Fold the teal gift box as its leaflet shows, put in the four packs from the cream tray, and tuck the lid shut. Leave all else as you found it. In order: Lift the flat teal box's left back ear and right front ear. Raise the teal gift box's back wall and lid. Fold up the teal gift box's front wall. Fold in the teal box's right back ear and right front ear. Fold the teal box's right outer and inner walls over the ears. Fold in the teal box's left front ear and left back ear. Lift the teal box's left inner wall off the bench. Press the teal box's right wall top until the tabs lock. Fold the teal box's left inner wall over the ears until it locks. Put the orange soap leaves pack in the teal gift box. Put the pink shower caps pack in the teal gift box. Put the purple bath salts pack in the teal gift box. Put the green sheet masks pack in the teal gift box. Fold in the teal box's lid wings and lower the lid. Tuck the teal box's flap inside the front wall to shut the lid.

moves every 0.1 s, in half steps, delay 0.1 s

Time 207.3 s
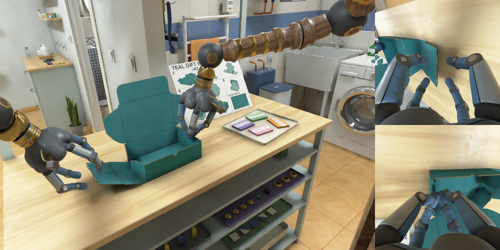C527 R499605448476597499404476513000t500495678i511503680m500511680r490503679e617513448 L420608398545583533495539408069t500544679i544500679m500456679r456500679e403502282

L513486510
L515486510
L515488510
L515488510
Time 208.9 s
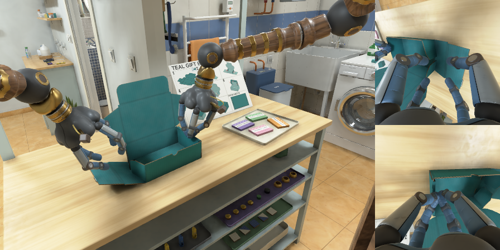C527 R499605448476597499404476513000t500495678i511503680m500511680r490503679e617513448 L435600409540587530493535407069t500544679i544500679m500456679r456500679e398495293

L520494516497500504500
L520494514495500507500
L522494513495500507500
L522498513495500507500
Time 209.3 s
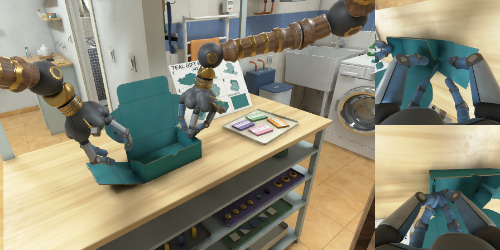C527 R499605448476597499404476513000t500495678i511503680m500511680r490503679e617513448 L439598412536589527492532406069t500544679i544500679m500456679r456500679e397492299

L522500515493500509500
L522502513493500511500
L520506514491500511500
L520508514492500513500e503486556
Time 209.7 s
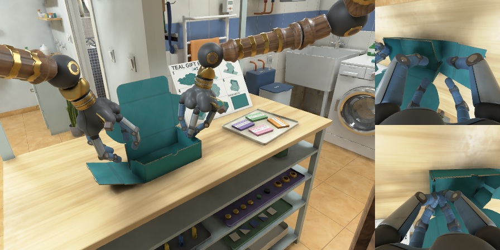C527 R499605448475597499404476513000t500496678i511503680m500511680r490503679e617513448 L444599415530593522490526404069t500544679i544500679m500456679r456500679e397490307

L518510514492500513500
L513514508492500513500
L509514505491500511500
L506514503491500511500
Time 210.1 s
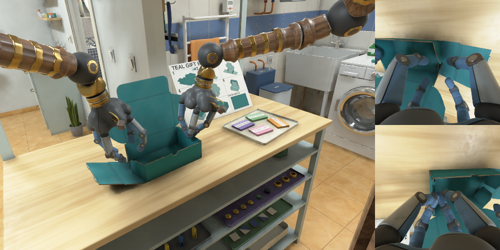C527 R499605448475597499404476513000t500496678i511503680m500511680r490503679e617513448 L447602417521596516488519403069t500544679i544500679m500456679r456500679e398488318

L502514502493500509500
L500514500495500507500
L500512498
L500510498498500502500
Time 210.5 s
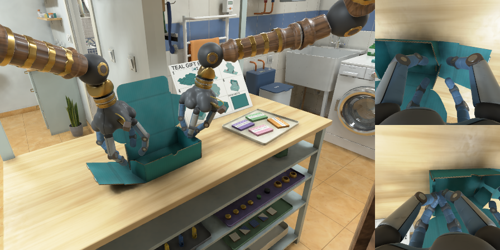C527 R499605448475597499404476513000t500496678i511503680m500511680r490503679e617513448 L447605418515598511487513402069t500544679i544500679m500456679r456500679e400488324

L500508498
L500508498500500502500
L500506498
L502506498
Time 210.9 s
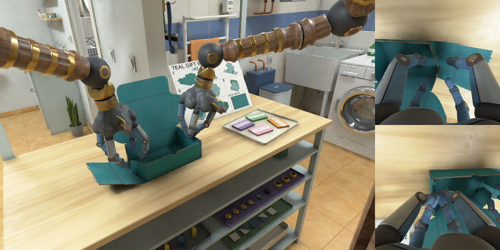C527 R499605448475597499404476513000t500496678i511503680m500511680r490503679e617513448 L446607417514598511487513402069t500544679i544500679m500456679r456500679e400489325

L500506498
L500506500
L500506500
L502506500
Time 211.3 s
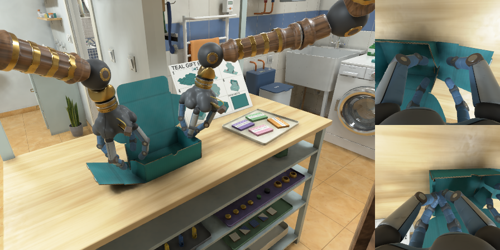C527 R499605448475597499404476513000t500496678i511503680m500511680r490503679e617513448 L446608417514598511487513402069t500544679i544500679m500456679r456500679e401490325

L502506498
L500506498
L500506500
L500506500
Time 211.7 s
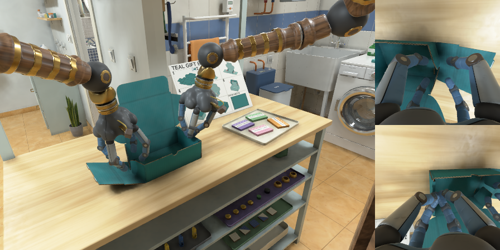C527 R499605448475597499404476513000t500496678i511503680m500511680r490503679e617513448 L447610417514598511487513402069t500544679i544500679m500456679r456500679e401491325

L500504498
L500502498
L500502500
hold
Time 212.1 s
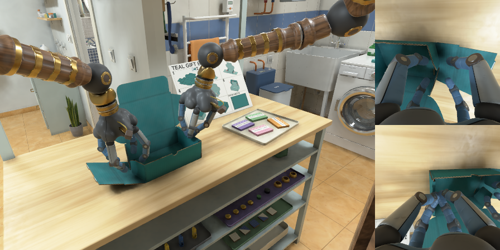C527 R499605448475597499404476513000t500496678i511503680m500511680r490503679e617513448 L447611417514598511487513402069t500544679i544500679m500456679r456500679e401492325

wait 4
L498500498
Le499492510
hold
hold
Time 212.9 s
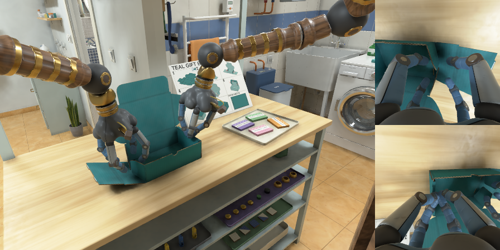C527 R499605448475597499404476513000t500496678i511503680m500511680r490503679e617513448 L446611417514598511487513402069t500544679i544500679m500456679r456500679e401491326

hold
L491476493502502498500
L478454487505502493500
L458456471509500489500
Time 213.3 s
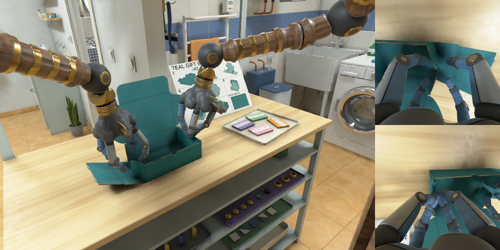C527 R499605448475597499404476513000t500496678i511503680m500511680r490503679e617513448 L446609417515598511486513402069t500544679i544500679m500456679r456500679e400489325

L440472457510500487500
L427482444510500485500
L420490439512500482500e488498401
L418496437512500482500
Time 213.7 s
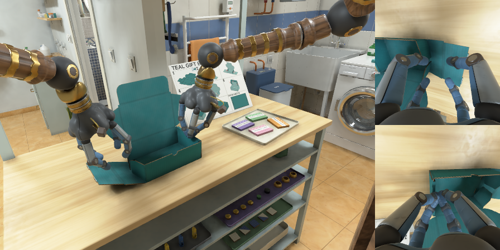C527 R499605448475597499404476513000t500496678i511503680m500511680r490503679e617513448 L434602409524595518488521403069t500544679i544500679m500456679r456500679e395487306

L418502439512500482500
L423516443510500483500
L429532446510500485500e523542445
L447554458512500484500e532558468
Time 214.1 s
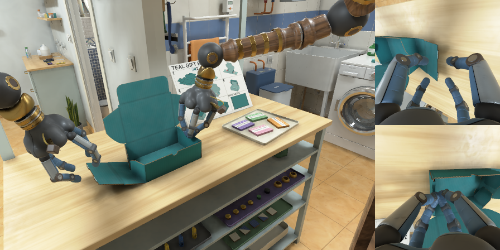C527 R499605448475597499404476513000t500496678i511503680m500511680r490503679e617513448 L416603396536590526491531405069t500544679i544500679m500456679r456500679e396490285

L462566470512500484500e541570487
L484546484507500491500
L495516495
hold
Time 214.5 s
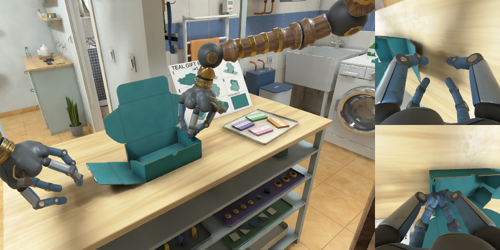C527 R498605448476597499404476513000t500495678i511503680m500511680r490503679e617513448 L407614389546582534495540408069t500544679i544500679m500456679r456500679e403503280

hold
L502498502
hold
L502498502
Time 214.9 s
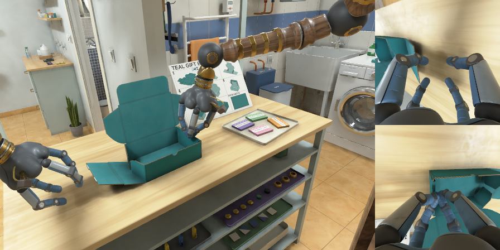C527 R499605448475597499404476513000t500496678i511503680m500511680r490503679e617513448 L407614389545583533495539408069t500544679i544500679m500456679r456500679e403502280

L502498502
hold
hold
L515518510503500496500
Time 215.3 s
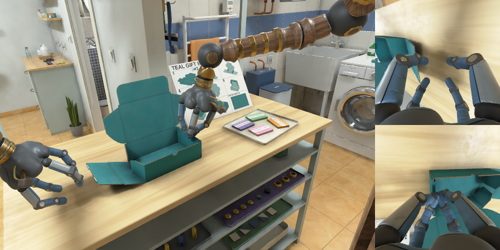C527 R499605448476597499404476513000t500496678i511503680m500511680r490503679e617513448 L407614389545583533495539408069t500544679i544500679m500456679r456500679e403502280

L529534521507500491500
L533522522503500496500
L529496521498500502500
L526478519497500506500e483476510
